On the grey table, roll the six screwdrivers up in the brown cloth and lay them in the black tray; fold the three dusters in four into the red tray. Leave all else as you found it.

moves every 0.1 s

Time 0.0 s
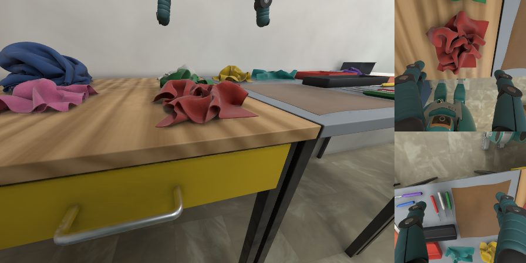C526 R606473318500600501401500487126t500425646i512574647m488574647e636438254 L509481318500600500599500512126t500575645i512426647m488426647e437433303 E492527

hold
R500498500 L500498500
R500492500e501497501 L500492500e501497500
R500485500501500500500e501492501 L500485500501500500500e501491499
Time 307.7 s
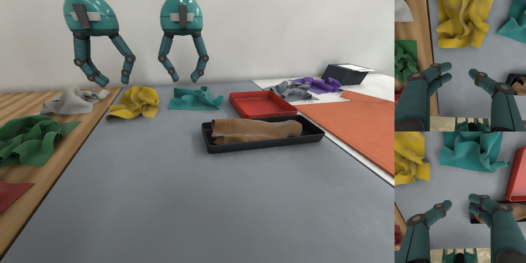C538 R493529346500600500599500516031t500475645i512524647m488523646e551472299 L451529338500600500599500516032t500525645i512476646m488476646e412463274 E493538

E536500
hold
hold
hold
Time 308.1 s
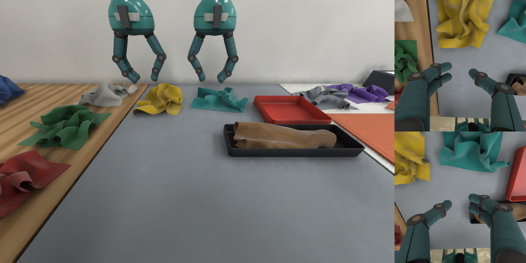C538 R508524345500600500600500501031t500475645i512524647m488523646e559467290 L466524344500600500600500501032t500525645i512476646m488476646e418458286 E500538

hold
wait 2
B500499502
B503496511
B508490528
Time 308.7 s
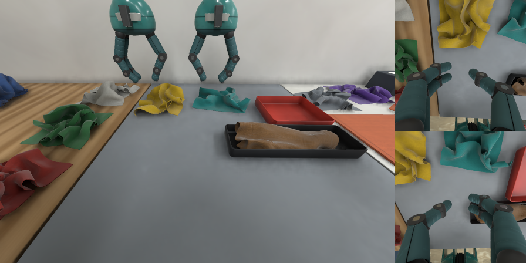C538 R509524345500600500600500500031t500475645i512524647m488523646e559467291 L466524344500600500600500501032t500525645i512476646m488476646e418458286 E500538

B513483545
B517478557
B519476562
B518477561
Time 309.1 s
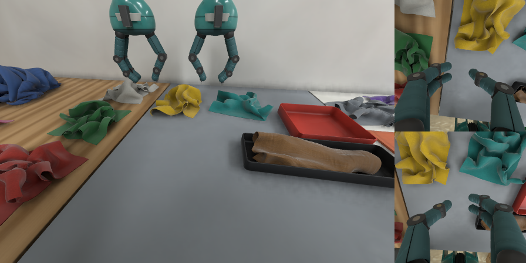C538 R508525346500600500600500502031t500475645i512524647m488523646e559468291 L466525344500600500600500502032t500525645i512476646m488476646e418460286 E500538

B515480553
B511486539
B506493521
hold
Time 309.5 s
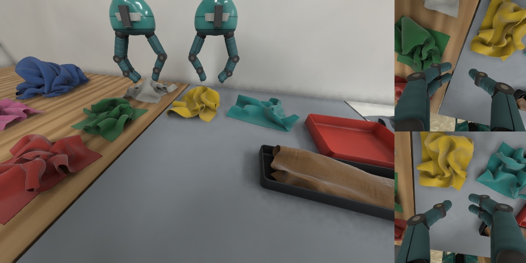C538 R507528344500600499600500501031t500475645i512524647m488523646e557471289 L465528343500600500600500501032t500525645i512476646m488476646e417463285 E500538

hold
hold
hold
hold
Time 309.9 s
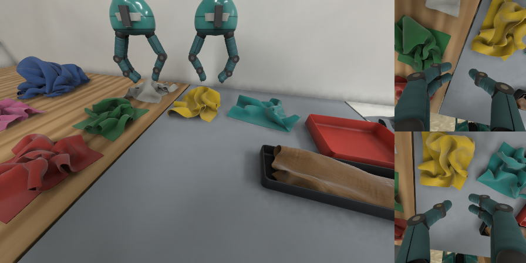C538 R508528344500600500600500500031t500475645i512524647m488523646e558471289 L465528343500600500600500501032t500525645i512476646m488476646e417463286 E500538

hold
hold
R500501500500504500500t500503500i500497500m500498500 L500501500
R501502500500508500500t500505498i500496499m500497499 L501502501500501500500t500497499i500503499m500502499
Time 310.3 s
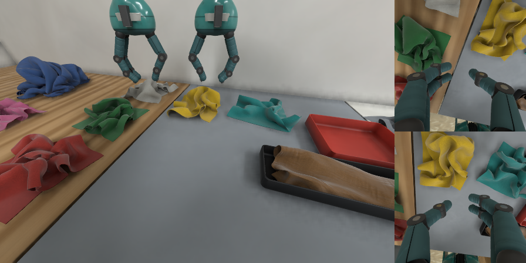C538 R508528344500600500600500498030t500476645i512523647m488523646e558471289 L465528343500600500600500501032t500525645i512476646m488476646e417463285 E500538

R501504499500512500500t500502500i500498500m500498500 L502503502500502500500t500501500i500500501m500499500
R501504499500516500500t500506498i500496499m500496499 L502504502500502500500t500496499i500503499m500503499
R501504499500518500500t500499501i500500501m500500501 L502504501500502500500t500493498i500505499m500506499
R501504499500518500500t500504499i500496499m500497499 L502504501500502500500t500490498i500508498m500508499
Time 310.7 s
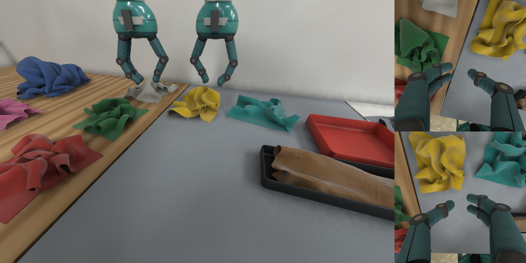C538 R508530344500600500597500476022t500481644i512520646m488520646e559473289 L466530344500600500600500498025t500521644i512479646m488479645e418464286 E500538

R501505499500518500500t500497501i500501500m500501501 L502504502500502500500t500503501i500498501m500498501
R501505500500518499500 L502504502500503500500t500506502
R501504500500518499500 L502504502
R501504499500517500500 L502504502500502500500
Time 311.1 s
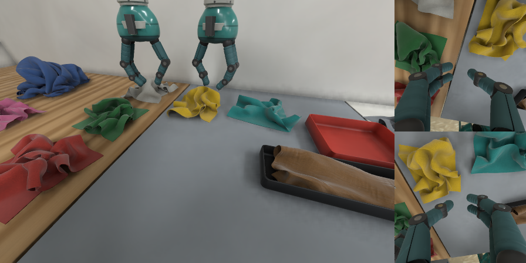C538 R508532344500600500587499450025t500478645i512520646m488521647e559474289 L467532344500600500600500494028t500523645i512478647m488478646e420465286 E500538

R501505499500517500500 L502504502500502500500
R501505499500518500500 L503504502500503500500
R501505499500518500500 L502504502
R502504499500518500500 L502504502500502500500
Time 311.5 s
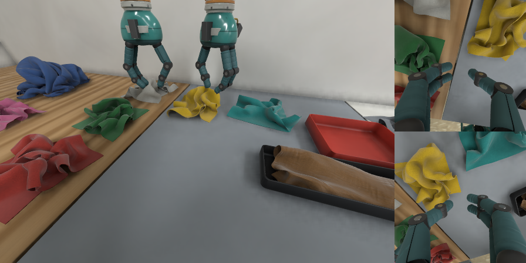C538 R509534343500600500571500429026t500478645i512520646m488521647e560475289 L468534345500600500600500491029t500524645i512477647m488477646e422466287 E500538

R501504499500518500500 L502504502500502500500
R501504499500518500500 L502504502501502500500
R501505499500517499500 L502504502501503500500
R501505499500517499500 L503504502500503500500
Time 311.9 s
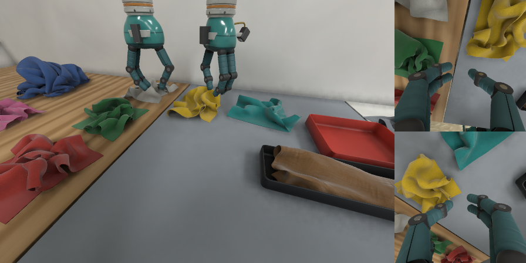C538 R509536343500600500549500413026t500478645i512520646m488521647e561476288 L469535346500600500599500487029t500524645i512477647m488477646e423467287 E500538

R501505499500518500500 L502504502500502500500
R501504499500518500500 L502504502500502500500
R501504500500518500500 L502504502500502500500
R500505499500517500500 L503504502500502500500
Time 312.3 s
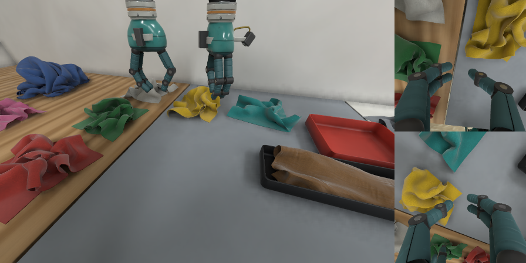C538 R510538342500600500524500403026t500478645i512520646m488521647e561478288 L470537347500600500599500484029t500524645i512477647m488477646e425468287 E500538

R500507499500517500500 L503506502500502500500
R500507500500518500500 L503508502500503500500
R499509501500518500500 L504510502500503500500
R498511501500518500500 L505511503500503500500
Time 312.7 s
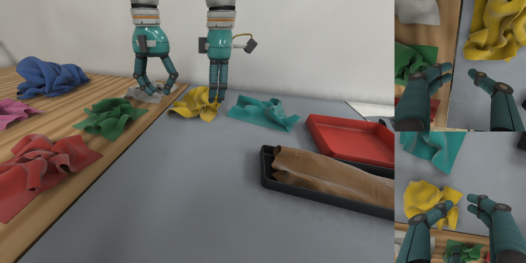C538 R510541342500600500497500400026t500478645i512520646m488521647e561480288 L471540348500600500598500480029t500524645i512477647m488477646e428470288 E500538

R498512500500518499500 L506512503500503500500
R497512500500518499500 L506512503500503500500
R497512501501517500500 L505512503501503500500
R497512501501517500500 L505512503501503500500
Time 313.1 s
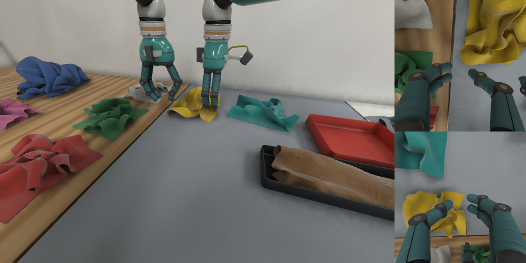C538 R509547343500600500470500405026t500478645i512520646m488521647e559482287 L474546349500600500597500476029t500524645i512477647m488477646e432474288 E500538

R498510501500515500500 L505511503500503500500
R498508501500512500500 L504509502500503500500
R499505500500508500500 L503506501
R499504500500505500500 L502504501500501500500
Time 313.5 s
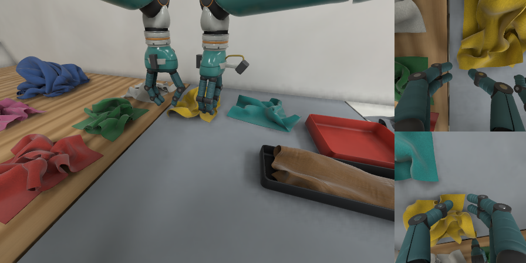C538 R508550343500600500453500412026t500478645i512520646m488521647e557484287 L475550350500600500596500472029t500524645i512477647m488477646e436476288 E500538

R499502500500503500500
hold
hold
R500502501 L500502500
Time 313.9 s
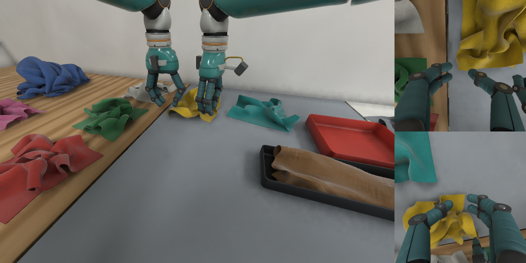C538 R508551343500600500451500413026t500478645i512520646m488521647e557485287 L476550350500600500596500472029t500524645i512477647m488477646e437477288 E500538

R500506501500501500500 L500506500
R500510501500502500500 L500510500
R500511502500502500500 L501512500
R500512504 L501513500
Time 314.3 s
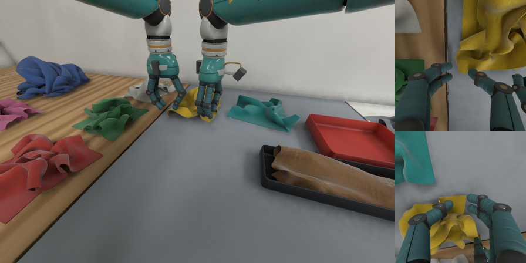C538 R508554344500600500449500414026t500478645i512520646m488521647e555486287 L476554350500600500596500472029t500524645i512477647m488477646e438479288 E500538

R500512504500501500500 L501512501
R499510504500501500500 L501510501
R500507505 L501508500
R500504504 L500506500
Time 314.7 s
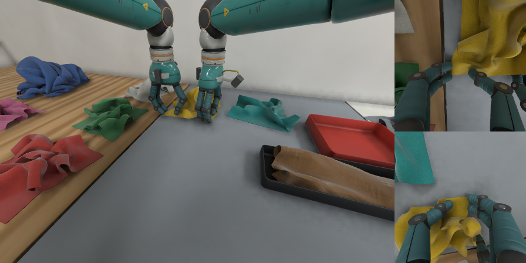C538 R507559346500600500448500415026t500478645i512520646m488521647e550488286 L476558350500600500596500472029t500524645i512477647m488477646e440482287 E500538

R500503503i500501501 L500504500
R500503502
hold
hold
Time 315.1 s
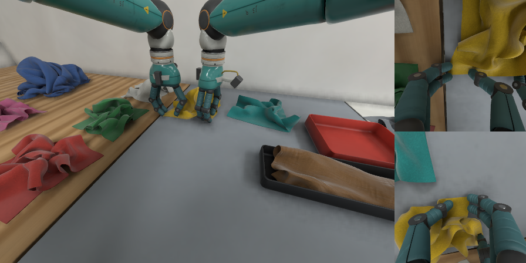C538 R507559347500600500448500415026t500478645i512521646m488521647e549488286 L476559351500600500596500472029t500524645i512477646m488478646e441482287 E500538

R500503502t500502501i500498501m500497500 L502502500t500497500i500503500m500502500
R501503503t500504500i500496500m500495500 L503502500t500496500i500505500m500504500
R502503503t500504500 L503502500t500496500
R502503502t500505500i500496500m500495500 L503502500t500496500i500504500m500504500
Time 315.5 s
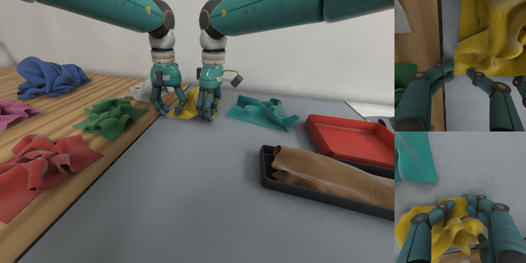C538 R508559347500600500448500415019t500481645i512518646m488518647e548487286 L477559351500600500596500472022t500520645i512481646m488481646e442482287 E500538

R501503502i500496500m500495500 L503502499t500496500i500504500m500503500
R502502503t500504500m500495500 L504501499t500496501i500504501m500503501
Rt500504500i500497501m500495500 Lt500496501m500503501
R501502502t500504500i500497501m500495500 L503502500t500495500i500504500m500504500
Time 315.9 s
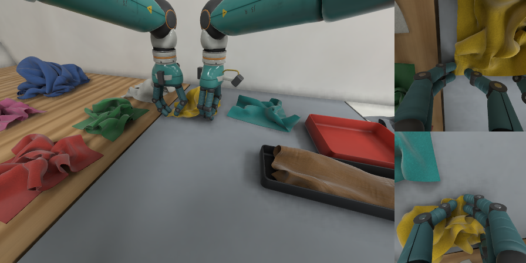C538 R508559348500600500448500415009t500486645i512513646m488512647e547487286 L478559350500600500596500472014t500515646i512485647m488484647e442482287 E500538

R502502502t500504500i500496500m500495500 L503502499t500494500i500505500m500505500
R502502503t500504500i500496500m500495500 L504502499t500494500i500505500m500505500
R502502503t500504500i500496500m500495500 L503502499t500494500i500505500m500504500
R501502502t500504500m500495500 L503502499t500494500i500505500m500505500
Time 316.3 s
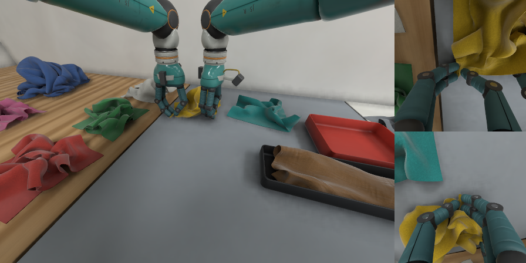C538 R509559349500600500448500415000t500491645i512509646m488507647e546487286 L480559350500600500596500472002t500508646i512490647m488489646e443482287 E500538

Rt500504500i500496500m500495500 Lt500494500i500505500m500504500
Rt500505500i500496500m500494499 Lt500494500i500505500m500504501
R501503501t500501500i500495500m500494499 Lt500496499i500507499m500505500
Ri500494500 Lt500498499i500502499m500506500
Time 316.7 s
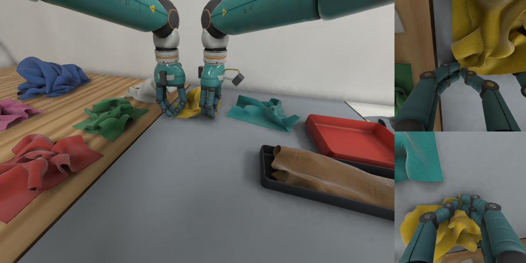C538 R509559349500600500448500415000t500491647i512508647m488506648e545487286 L480559350500600500596500472000t500507647i512491648m488491648e443482287 E500538

Ri500493499m500497499 Lm500507499
Rt500503499i500498499m500497499 Lm500507499
Rt500508497i500495498m500493497 Lt500492496i500508497m500505497
Rt500513494i500492496m500489495 Lt500487494i500511496m500507496
Rt500516493i500489495m500487494 Lt500483491i500515494m500510494
Lt500483492m500511495
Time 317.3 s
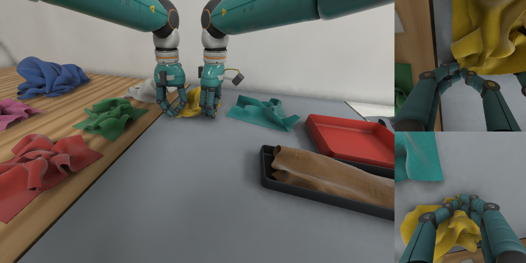C538 R509559349500600500448500415000t500491646i512506647m488505648e545487286 L480559350500600500596500472000t500507646i512491648m488494647e443482287 E500538

Rt500516493
R501500499 L500499500
R502494498500499500500 L499493499
R503486495500498500500 L499485498i500514494
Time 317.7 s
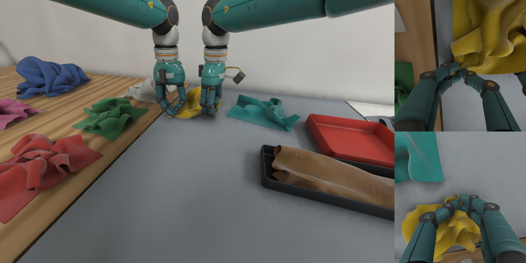C538 R509557349500600500448500414000t500491646i512506647m488505648e548486286 L480558349500600500596500472000t500506646i512491648m488495647e441481287 E500538

R503477491500497500500 L499476495
R503473487500496500500m500487494 L499473492
R504473485500495500500e527494501 L498474491
R504475484499495500500 L498475490
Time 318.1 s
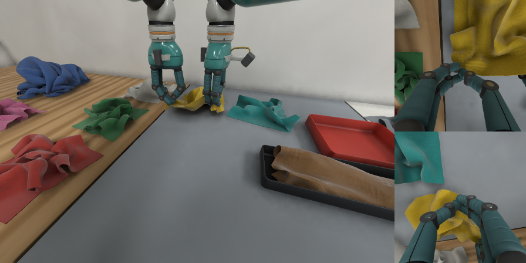C538 R511546344500600501453501411000t500493646i512501645m488504647e560483287 L479546347500600501596500472000t500504646i512492648m488498645e434474288 E500538

R504477482499495500500 L497476489
R504476481499495500500 L497476487
R505477480499496500500 L498477486
R504477481499495500500 L498477487
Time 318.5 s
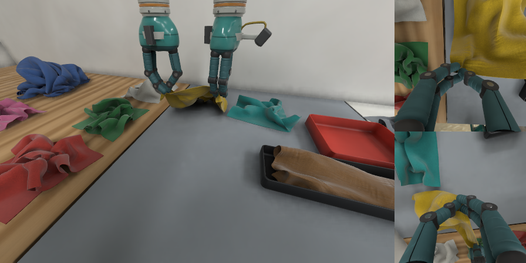C538 R513535335501600501461501408000t500493646i512501645m488504647e570479287 L478534341500600501596500472000t500504646i512492648m488498645e426467287 E500538

R504477481499495500500 L498477487
R504477480499495500500 L497478486
R504478479500495500500 L497478486
R503478479500496500500 L497478485
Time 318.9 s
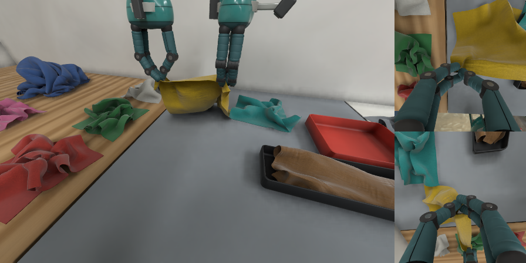C538 R515524326500600501468501405000t500493646i512501645m488505647e577475286 L477524335500600501596500472000t500504646i512492648m488498645e420461286 E500538

R502479479499496500500 L497479483
R501480478499496500500 L496480482499500500500
R500480476e510485498 L495481481
R499482475e510481498 L495483479
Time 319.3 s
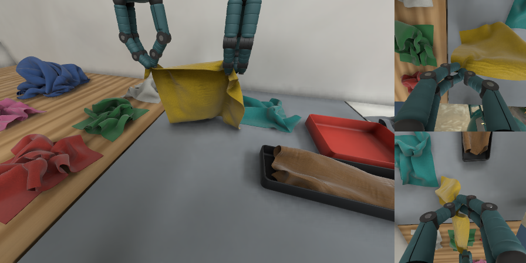C538 R515516317500600501472501404000t500493646i512501645m488505647e582470285 L475516328500600501596500472000t500504646i512492648m488498645e414455284 E500538

R498483474e508485498 L495483476
R497484474e505490499 L495484475
R497484474e505484498 L494484476
R497484474e505479497 L494485475
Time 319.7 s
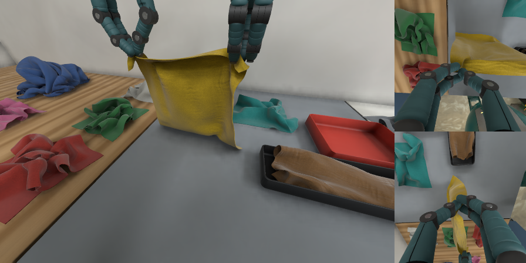C538 R514508304500600501472501404000t500493646i512501645m488505647e585463285 L472508316500600501596500472000t500504646i512492648m488498645e407451280 E500538

R497484473e503482498 L494484475
R497485473 L494485475
R496484474 L494485475
R497484476 L495484477499500500500
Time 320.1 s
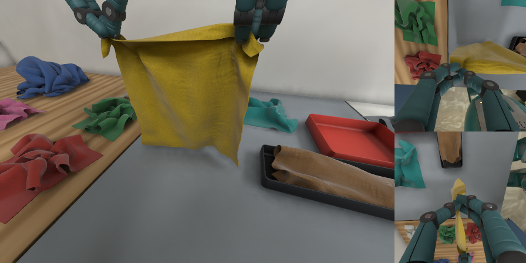C538 R512501292500600501472501404000t500493646i512501645m488505647e586457284 L470501305500600501596500471000t500504646i512492648m488498645e401446276 E500538

R498488480 L496488481
R498491485 L497491486
R498493489 L498493490
R499496493499500500500 L498496494
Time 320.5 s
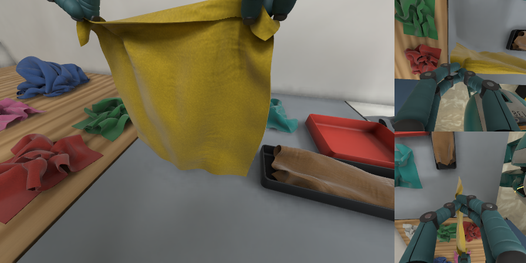C538 R512497287500600501471501404000t500493646i512501645m488505647e585454284 L469497299500600501596500471000t500504646i512492648m488498645e398444274 E500538

L499499497
hold
hold
hold
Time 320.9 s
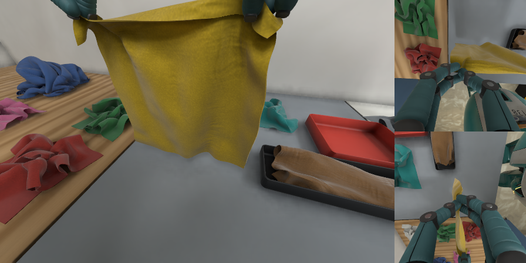C538 R512497286500600500471500404000t500493646i512501645m488505647e585454284 L468497298500600500596500472000t500504646i512492648m488498645e397443273 E500538

hold
hold
hold
hold
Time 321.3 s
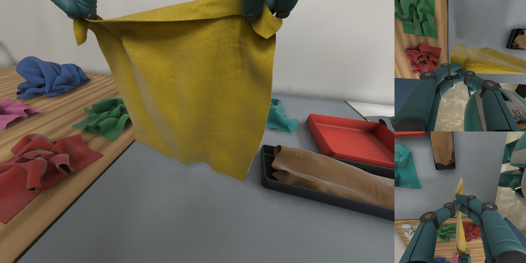C538 R512497286500600500471500404000t500493646i512501645m488505647e585454284 L468497298500600500596500471000t500504646i512492648m488498645e398443273 E500538

hold
hold
hold
hold
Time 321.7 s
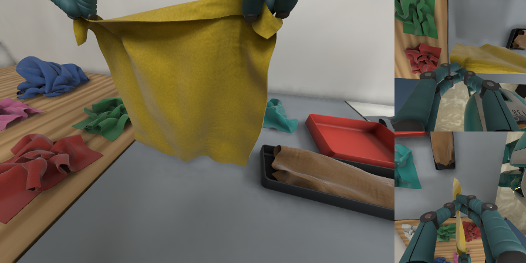C538 R512497286500600500471500404000t500493646i512501645m488505647e585454284 L468497298500600500596500471000t500504646i512492648m488498645e398443274 E500538

hold
hold
hold
hold
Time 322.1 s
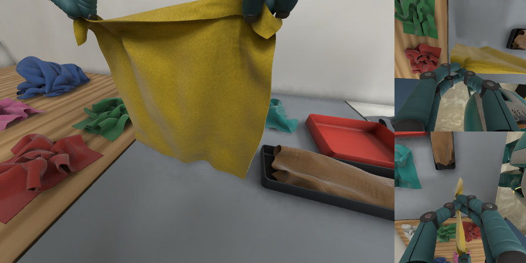C538 R512497286500600500471500404000t500493646i512501645m488505647e585454284 L468497298500600500596500471000t500504646i512492648m488498645e398443274 E500538

hold
hold
hold
hold
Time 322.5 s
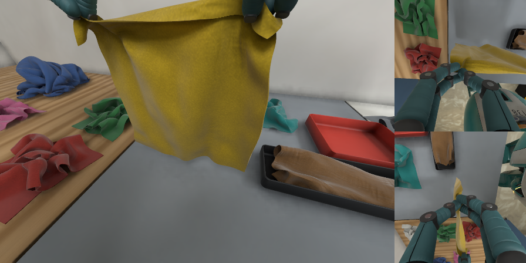C538 R512497286500600500471500404000t500493646i512501645m488505647e585454284 L468497298500600500596500471000t500504646i512492648m488498645e398443274 E500538

hold
hold
hold
hold
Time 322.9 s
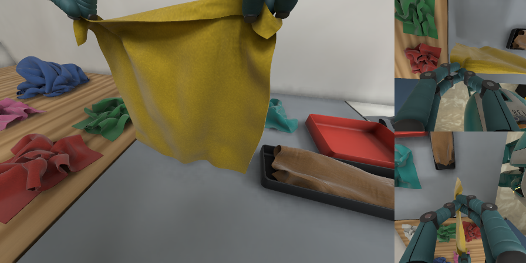C538 R512497286500600500471500404000t500493646i512501645m488505647e585454284 L468497298500600500596500471000t500504646i512492648m488498645e398443274 E500538

hold
hold
hold
hold
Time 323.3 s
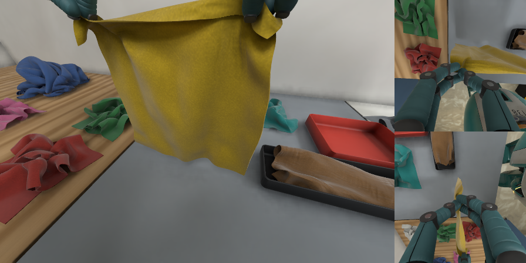C538 R512497286500600500471500404000t500493646i512501645m488505647e585454284 L468497298500600500596500471000t500504646i512492648m488498645e398443274 E500538

hold
hold
hold
hold
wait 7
